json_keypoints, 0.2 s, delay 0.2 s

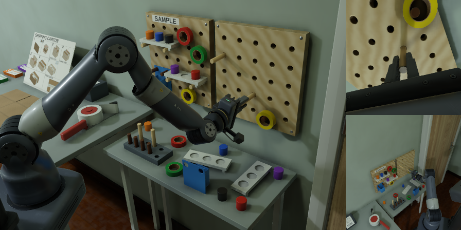R 418 -582 260, 85 -52 0, 14 21 -97, 15. Camera -618 -588 793, 85 20 -48, 19 -98 -8
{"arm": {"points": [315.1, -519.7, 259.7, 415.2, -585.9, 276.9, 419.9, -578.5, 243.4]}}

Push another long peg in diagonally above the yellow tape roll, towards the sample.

{"arm": {"points": [334.8, -531.5, 259.8, 435.8, -596.3, 270.0, 438.5, -592.0, 250.7]}}
